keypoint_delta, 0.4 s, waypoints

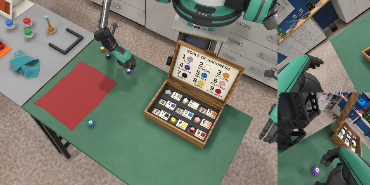R -67 1062 858, 0 100 -1, 93 0 -36, 46, tips 15 16 124, 24 77 125, 7 78 125, -10 40 66, -22 39 59. L 486 890 427, -1 100 0, 49 1 87, 96, tips 15 12 123, 21 -106 124, 4 -106 125, -13 -107 122, -28 -104 102. Base. Camera 1122, 0 84 54, 100 0 0

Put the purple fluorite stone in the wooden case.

R516539496507500498491500504t500504500i499497500m499496500r500500500l500500500 L500500500 B500500500
